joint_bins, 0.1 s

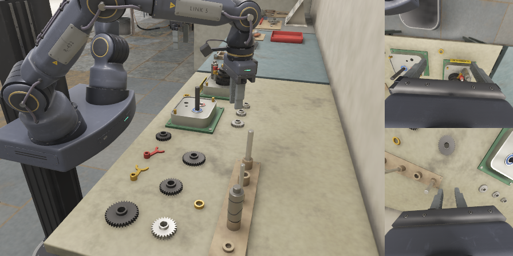R joints -20 51 4 57 -22 81 -2, 579 -41 1026, 0 1 -100, -50 87 0, 28. L joints -5 -13 -22 113 -25 74 -11, 283 377 1068, 0 0 -100, 0 100 0, 110. Torso joints 518. Base. Camera 679 -784 1358, -25 84 -49, 96 29 0

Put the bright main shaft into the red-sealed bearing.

134 134 127 115 128 133 120 65 128 128 128 128 128 128 128 255 128 128 128 128
